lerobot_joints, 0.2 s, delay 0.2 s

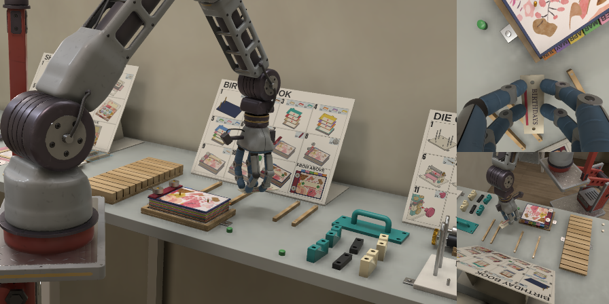R joints -33 36 107 0 37 -74, 738 298 77, 1 0 -100, -30 96 0, 16, tips 18 -14 146, 18 17 146, -18 17 146, -18 -17 147. Torso joints 403. Base. Camera 376 -1099 557, 20 94 -27, 98 -19 6
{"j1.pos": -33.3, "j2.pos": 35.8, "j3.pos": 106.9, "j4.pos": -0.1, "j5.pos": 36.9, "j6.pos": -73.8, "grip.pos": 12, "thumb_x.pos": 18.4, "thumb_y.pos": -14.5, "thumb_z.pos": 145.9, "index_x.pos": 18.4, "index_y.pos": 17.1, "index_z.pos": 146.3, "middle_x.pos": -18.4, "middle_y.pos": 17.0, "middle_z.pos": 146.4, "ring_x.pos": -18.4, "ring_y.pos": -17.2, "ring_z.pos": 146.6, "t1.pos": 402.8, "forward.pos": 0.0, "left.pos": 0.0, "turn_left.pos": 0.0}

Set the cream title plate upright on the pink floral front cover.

{"j1.pos": -38.0, "j2.pos": 28.0, "j3.pos": 118.5, "j4.pos": 0.4, "j5.pos": 33.2, "j6.pos": -36.2, "grip.pos": 1, "thumb_x.pos": 18.4, "thumb_y.pos": 16.4, "thumb_z.pos": 127.0, "index_x.pos": 18.4, "index_y.pos": -26.9, "index_z.pos": 117.3, "middle_x.pos": -18.4, "middle_y.pos": -27.0, "middle_z.pos": 116.4, "ring_x.pos": -18.4, "ring_y.pos": 27.6, "ring_z.pos": 116.6, "t1.pos": 402.7, "forward.pos": 0.0, "left.pos": 0.0, "turn_left.pos": 0.0}
